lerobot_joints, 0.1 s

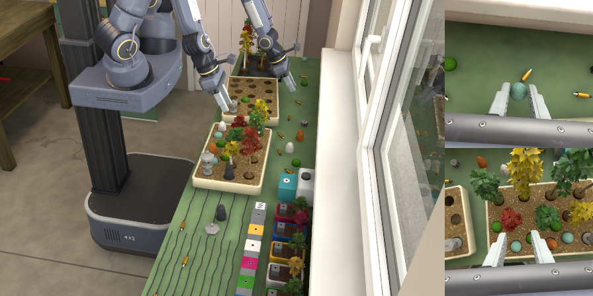R joints -50 42 -57 135 -65 -14 71, 406 -196 184, 42 0 -91, 0 -100 0, 37. L joints -15 64 -25 93 -8 -4 11, 606 184 69, 50 0 -87, 0 -100 0, 28. Torso joints 494. Base. Camera 630 -1391 917, -15 79 -60, 98 20 1
{"right_j1.pos": -49.8, "right_j2.pos": 42.1, "right_j3.pos": -57.5, "right_j4.pos": 134.8, "right_j5.pos": -65.4, "right_j6.pos": -14.3, "right_j7.pos": 71.3, "right_grip.pos": 34, "left_j1.pos": -14.8, "left_j2.pos": 64.0, "left_j3.pos": -25.1, "left_j4.pos": 93.1, "left_j5.pos": -7.7, "left_j6.pos": -4.0, "left_j7.pos": 11.4, "left_grip.pos": 25, "t1.pos": 493.9, "forward.pos": 0.0, "left.pos": 0.0, "turn_left.pos": 0.0}

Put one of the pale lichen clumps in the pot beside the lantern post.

{"right_j1.pos": -49.8, "right_j2.pos": 42.1, "right_j3.pos": -57.5, "right_j4.pos": 134.8, "right_j5.pos": -65.4, "right_j6.pos": -14.3, "right_j7.pos": 71.3, "right_grip.pos": 34, "left_j1.pos": -25.3, "left_j2.pos": 63.3, "left_j3.pos": -29.2, "left_j4.pos": 99.0, "left_j5.pos": -2.8, "left_j6.pos": -4.7, "left_j7.pos": 14.6, "left_grip.pos": 25, "t1.pos": 493.9, "forward.pos": -0.1, "left.pos": 0.0, "turn_left.pos": 0.0}
